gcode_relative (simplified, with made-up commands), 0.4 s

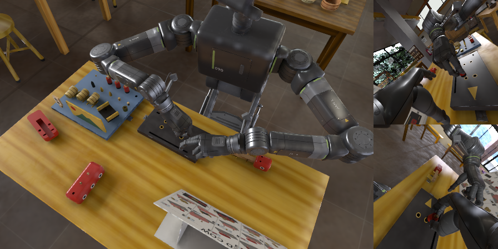R 379 -75 56, 1 -1 -100, 9 100 -1, 14, tips 15 32 124, 24 60 125, 6 61 125, -10 43 56, -22 42 51. L 442 21 80, 14 -41 -90, -30 85 -43, 96, tips 15 12 123, 23 -106 124, 6 -106 125, -10 -40 66, -21 -39 60. Base. Camera 851 164 900, -50 -23 -83, -43 90 1

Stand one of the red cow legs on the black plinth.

T1 G91 G1 X-0.5 Y-1.6 Z-0.6 A0.0 B0.0 C0.0 S0.0
T2 G91 G1 X-0.4 Y-0.6 Z0.2
